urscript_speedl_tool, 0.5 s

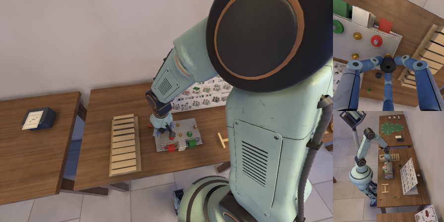R -23 599 297, -1 100 1, -100 -1 0, 30, tips 0 -23 146, 20 11 146, -21 11 146. Base. Head -10 56. Camera 754, 0 83 56, 100 0 0

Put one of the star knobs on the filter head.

speedl(in_tool([0.002, -0.002, 0.021, 0.00, 0.00, 0.00]), a=5)
rq_move(227)
set_thumb([0.000, 0.000, 0.000])
set_index([0.000, 0.000, 0.000])
set_middle([0.000, 0.000, 0.000])
set_base([0.000, 0.000, 0.000])
set_head([0.00, 0.00])
